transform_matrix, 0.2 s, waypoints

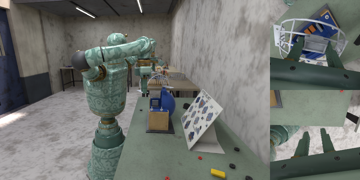R 457 -360 1130, 0 0 -100, 50 -87 0, 27. L 354 123 1153, 1 -2 -100, 58 82 -1, 50. Base. Camera 689 -1061 1327, -36 90 -26, 93 37 -2
right matrix: 0.865 0.501 0.003 0.457 0.501 -0.865 -0.004 -0.360 0.001 0.005 -1.000 1.130; gripper: 0.027
left matrix: -0.817 0.577 0.007 0.354 0.577 0.817 -0.016 0.123 -0.015 -0.009 -1.000 1.153; gripper: 0.050
base: 0.000 0.000 0.000

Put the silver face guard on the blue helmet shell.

right matrix: 0.865 0.502 0.003 0.456 0.502 -0.865 -0.002 -0.360 0.002 0.003 -1.000 1.131
left matrix: -0.901 0.434 0.012 0.351 0.434 0.901 -0.023 0.099 -0.021 -0.015 -1.000 1.155; gripper: 0.040
